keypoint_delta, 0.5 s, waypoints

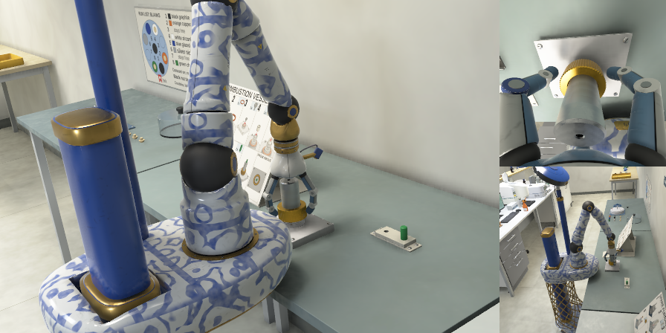R 26 646 1405, -2 100 3, 0 3 -100, 81, tips 0 -49 147, 42 24 147, -42 24 147. Base. Camera 715, -4 35 93, 99 12 0

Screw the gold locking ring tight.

R500499505412501440588499541t500500500i500500500m500500500 B500500500
